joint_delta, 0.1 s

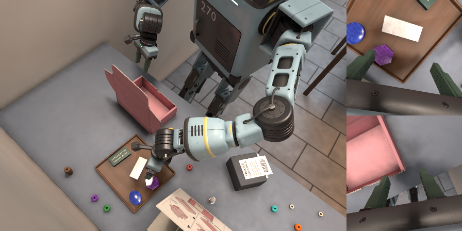R joints 39 25 -49 126 33 -115 62, 352 -120 141, 25 1 -97, 1 -100 -1, 55. L joints 96 41 -117 78 98 -52 -18, 531 280 90, 11 -14 -98, -80 -60 -1, 103. Torso joints 516. Base. Camera 709 549 976, -34 -39 -86, -83 55 8

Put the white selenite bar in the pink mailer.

R497503501506500500501500 L504502498509495500509500 B515512468
